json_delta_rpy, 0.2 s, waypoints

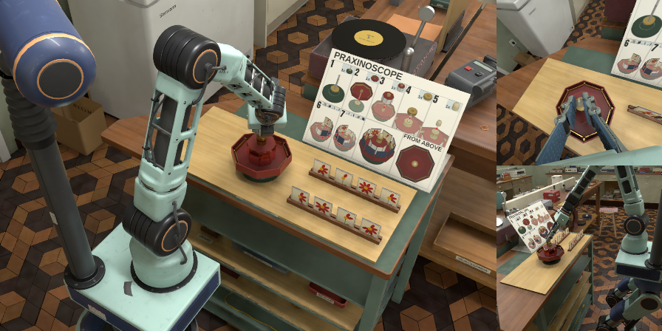R 533 46 972, 48 35 -80, 59 -81 0, 16. Base. Camera -506 -549 1996, 61 38 -70, 53 -85 0

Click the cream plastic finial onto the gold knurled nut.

{"arm": {"position": {"x": 0.0, "y": 0.0, "z": 1.0}, "rotation": {"roll": -0.3, "pitch": 0.3, "yaw": 0.1}, "grip": 0.00}, "base": {"forward": -0.1, "left": 0.1, "turn_left": 0.0}}
